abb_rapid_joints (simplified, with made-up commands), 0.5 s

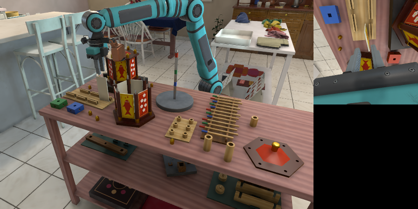R joints 35 20 76 0 84 -127, 714 -459 945, 0 1 -100, -100 -4 0, 26. Camera 1522 171 1336, -79 -33 -51, -38 93 0
MoveAbsJ [35.2,19.8,76.0,0.4,84.0,-127.3], v10, fine, tool0;
g_MoveTo 25.9;

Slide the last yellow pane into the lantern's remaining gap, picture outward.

MoveAbsJ [35.6,19.9,77.1,-0.2,82.7,-127.4], v30, fine, tool0;
